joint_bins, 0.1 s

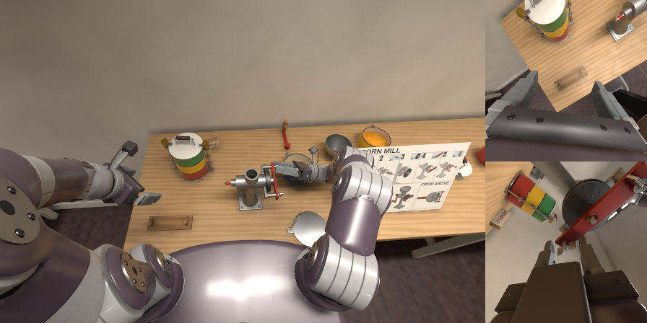R joints 27 76 34 50 -107 -106 -122, 454 -161 168, 11 98 17, -79 -2 62, 44. L joints 33 -15 10 147 46 27 64, 302 257 342, 42 -12 -90, -65 -73 -21, 94. Torso joints 899. Base. Head -3 56. Camera 13 -5 863, 56 -3 -83, -5 -100 0

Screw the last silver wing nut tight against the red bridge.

128 130 127 124 128 126 118 119 128 128 128 128 129 128 127 255 128 128 128 128 128 128
